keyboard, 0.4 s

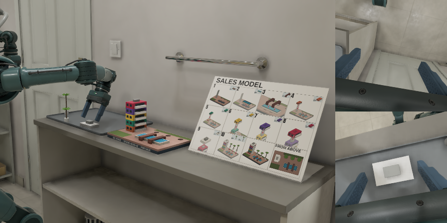R -342 367 1587, -33 87 -37, -74 0 67, 95. L -783 230 1812, 0 100 0, -74 0 68, 110. Base. Camera 1216, 0 21 98, 100 -2 0

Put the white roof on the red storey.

R> f22
